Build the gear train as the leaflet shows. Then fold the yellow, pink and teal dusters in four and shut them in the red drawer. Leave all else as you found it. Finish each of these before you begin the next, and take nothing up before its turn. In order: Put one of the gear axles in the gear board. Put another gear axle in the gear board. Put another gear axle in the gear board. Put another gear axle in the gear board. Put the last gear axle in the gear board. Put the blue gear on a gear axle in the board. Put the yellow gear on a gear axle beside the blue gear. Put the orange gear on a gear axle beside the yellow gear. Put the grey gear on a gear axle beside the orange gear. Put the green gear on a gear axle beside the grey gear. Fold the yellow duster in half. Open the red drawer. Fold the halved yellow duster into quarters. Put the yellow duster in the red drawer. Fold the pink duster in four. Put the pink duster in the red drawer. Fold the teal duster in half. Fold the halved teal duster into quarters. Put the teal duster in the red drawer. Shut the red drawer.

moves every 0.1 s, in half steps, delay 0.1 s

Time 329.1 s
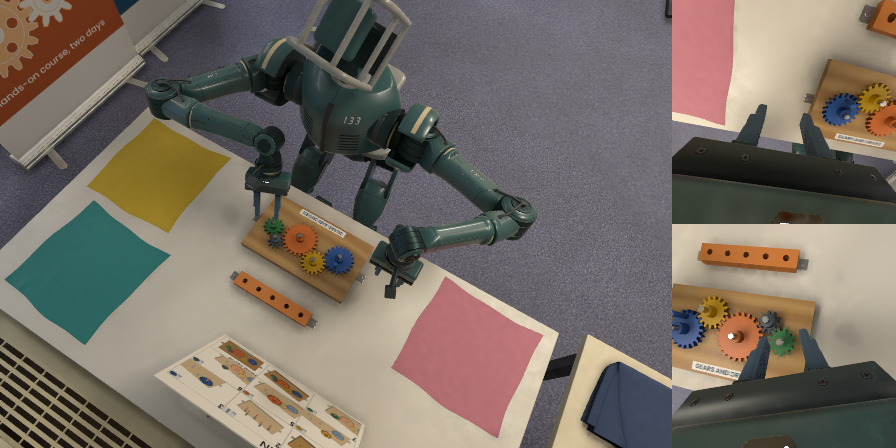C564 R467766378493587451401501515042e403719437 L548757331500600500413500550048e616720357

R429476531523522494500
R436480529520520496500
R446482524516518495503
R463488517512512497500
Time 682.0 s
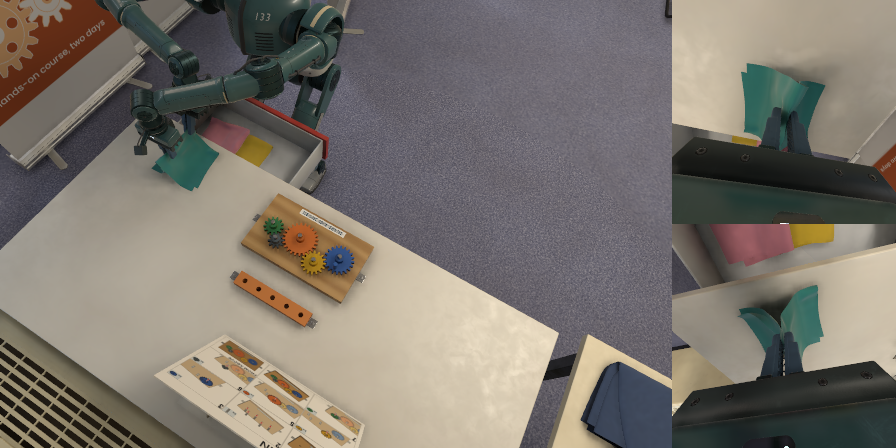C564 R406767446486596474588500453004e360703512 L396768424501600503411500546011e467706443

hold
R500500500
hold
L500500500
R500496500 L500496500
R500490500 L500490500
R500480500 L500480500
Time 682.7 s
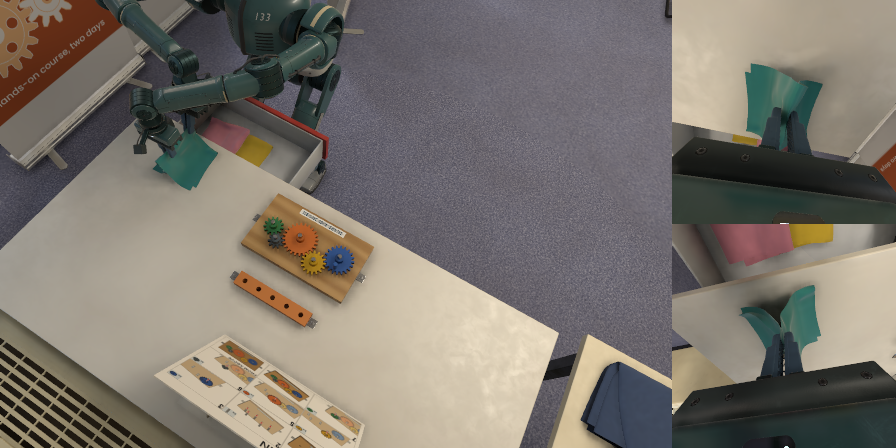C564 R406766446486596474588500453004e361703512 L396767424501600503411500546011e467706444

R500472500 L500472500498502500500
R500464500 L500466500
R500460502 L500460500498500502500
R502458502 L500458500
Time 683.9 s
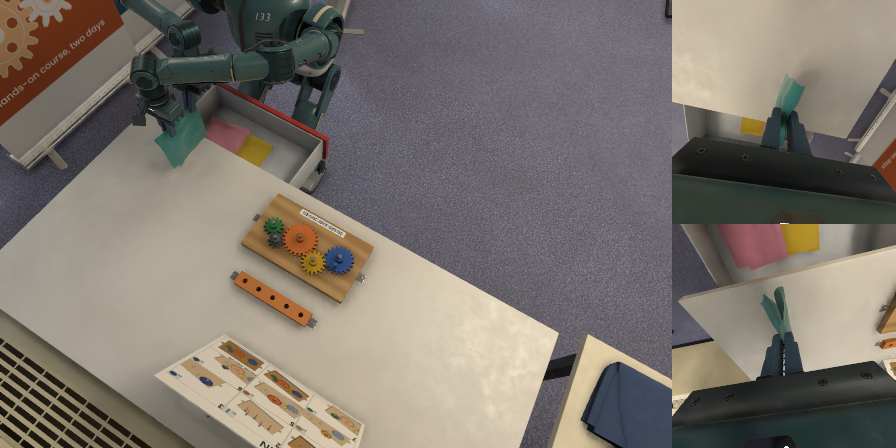C564 R412748451486596474588500452004e363694515 L401748430498600496412500548011e476694445

R538498531500504500500 L536498531e544476499
R542500531 L538500531498504502500
R542500531502502500500 L540502531498504502500
R540500531500502500500 L540500531496504502500
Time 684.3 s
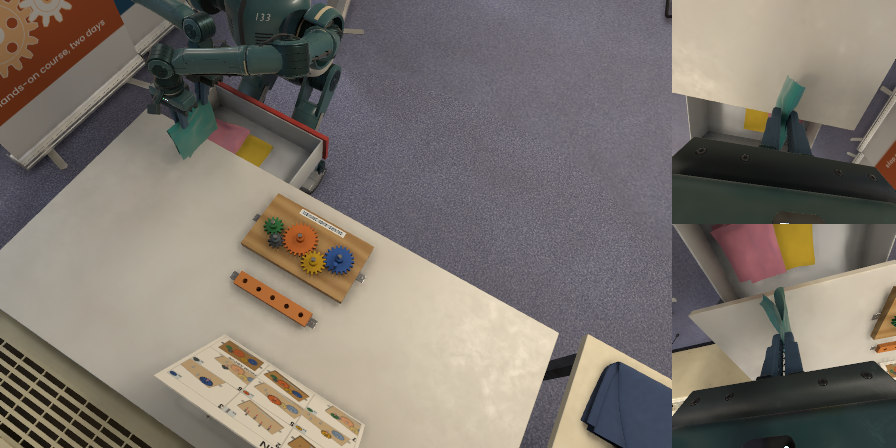C564 R420747458485596474587500450004e366690516 L408748437496600494413500550011e485690444

R542502531500504500500 L540500531
R542502531 L538502531498502502500
R542502529 L538502531498502502500
R536502527500502498500 L534502527496502500500
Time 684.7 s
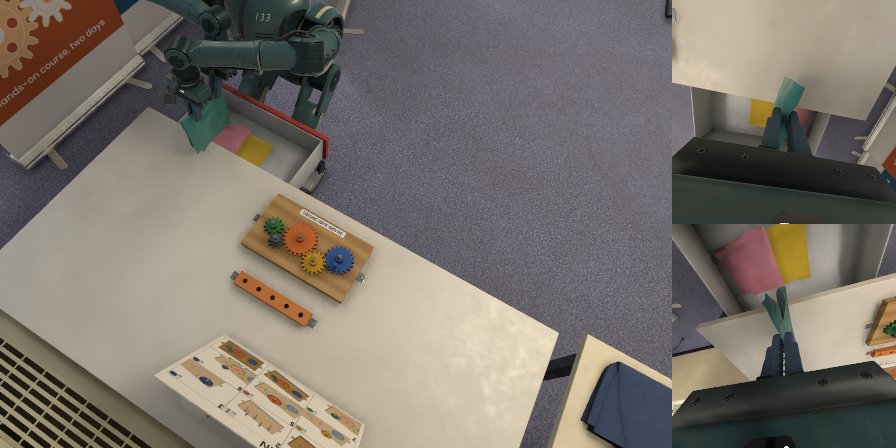C564 R428747464484595475586500448004e371688514 L417748443494600492414499552011e494687444

R530500522 L528500522498502500500
R523500518 L521502516498502500500
R515500511 L513500511
L506500504
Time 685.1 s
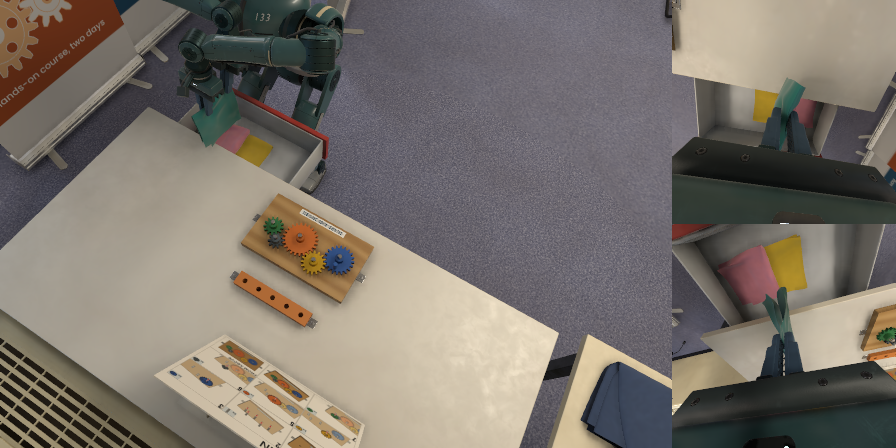C564 R435748469485596475585500448004e374686513 L423748448494599490415500553011e500685444

R502500502500502500500
hold
hold
hold
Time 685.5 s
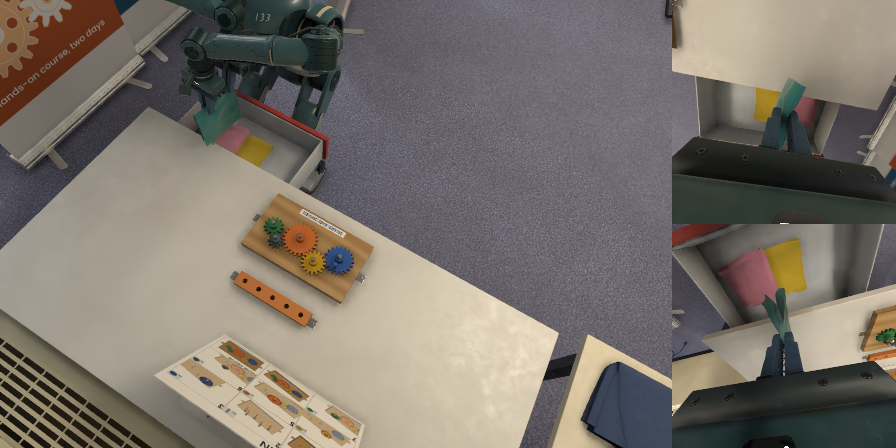C564 R436748470485596475585500447004e375686513 L424748449494599490415500553011e501685444

hold
hold
L500500500
B499501500
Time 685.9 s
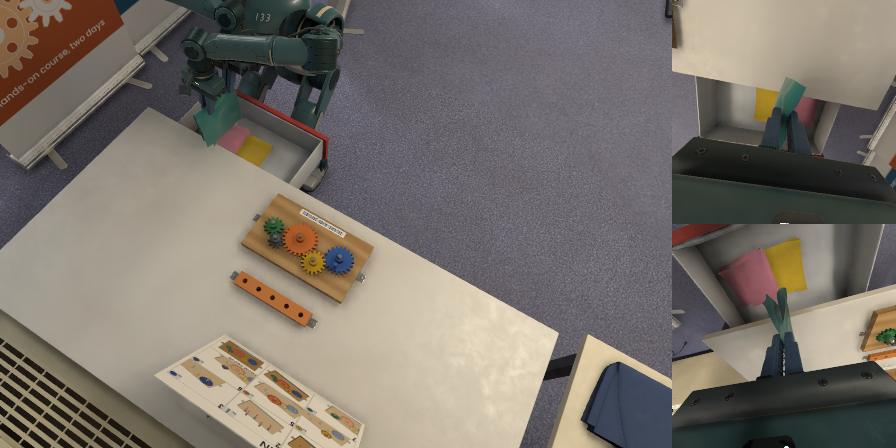C564 R435748470485596475585500447004e375686513 L424748449494599490415500553011e501685444

B497505501
B494512502
B491519502
B488525502
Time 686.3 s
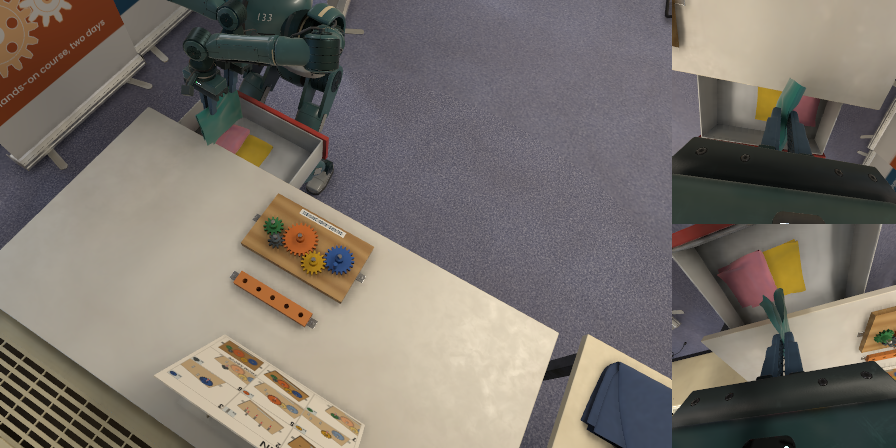C564 R438748470485596475585499447004e377686513 L426748449494599490415501553011e503685444

B486529503
B484533504
B483535504
B482536504
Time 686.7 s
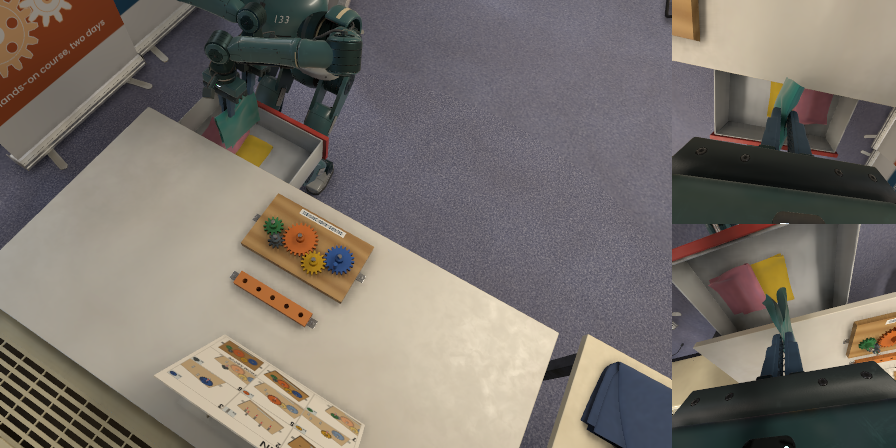C564 R452748468485596475585500448004e391686511 L440748447494599490415500552011e517685443

B483534504
B484532504
B486528504
B488524503
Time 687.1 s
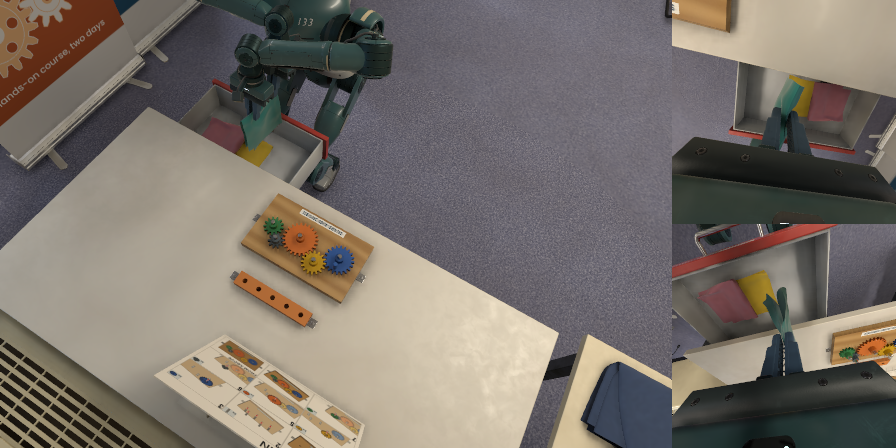C564 R469748466485596474586500449004e407686508 L458748446494599490414500551011e535685443

B491519502
B494512501
B498505501
hold
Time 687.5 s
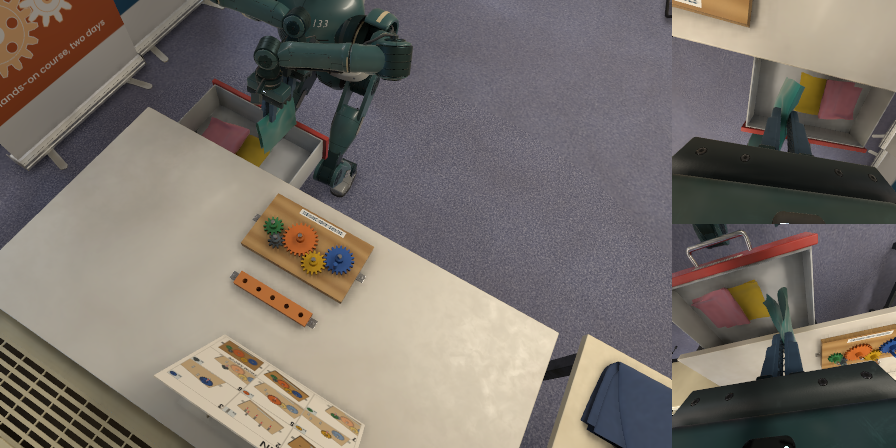C564 R479748465485595474586500449004e417686507 L468748445494599490414500550011e545685442

hold
hold
hold
R500500500 L500500500
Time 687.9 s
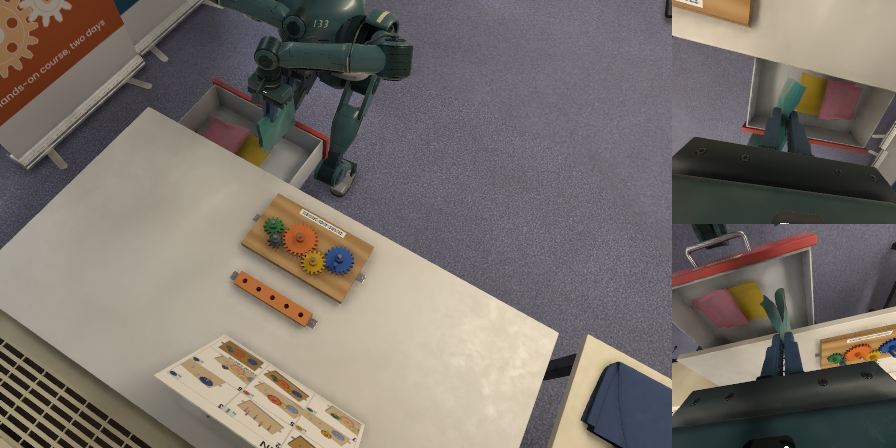C564 R479748465485596474586500450004e417686507 L468748444494599490414500550011e545685442

hold
hold
hold
hold
